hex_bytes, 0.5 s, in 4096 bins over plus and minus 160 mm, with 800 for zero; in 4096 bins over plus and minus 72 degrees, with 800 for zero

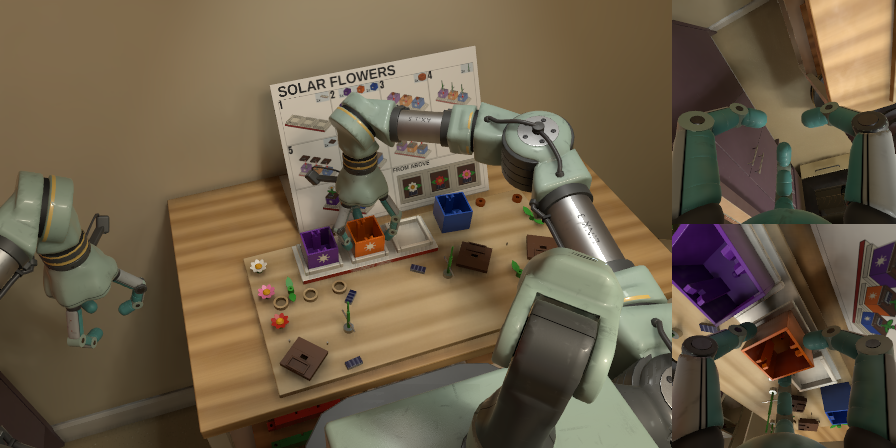R 29 784 725, 4 99 -10, 70 4 71, 63, tips 0 -43 147, 28 15 133, -37 23 147. L -365 700 477, 0 100 0, 91 0 42, 42, tips 0 29 132, 25 -14 132, -25 -14 132. Base. Camera 847, -2 73 69, 100 3 0

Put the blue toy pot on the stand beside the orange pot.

8008008008008008006FA8007E27EB86B84A8607E58027FF800800800800800800B39800800800800800800800800800800800800
